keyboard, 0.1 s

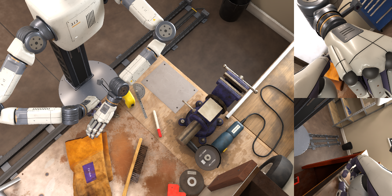R -170 1427 495, 40 91 -8, 25 -3 97, 3, tips 18 33 106, 19 58 108, 7 44 63, -10 43 56, -22 42 51. L -143 1401 408, -4 94 -35, 63 29 72, 96, tips 14 37 106, 21 -129 107, 4 -130 108, -12 -131 104, -30 -124 84. Base. Camera 2329, 5 93 37, 100 -5 0

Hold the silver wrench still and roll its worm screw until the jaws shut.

R> x3 L> d4 s1
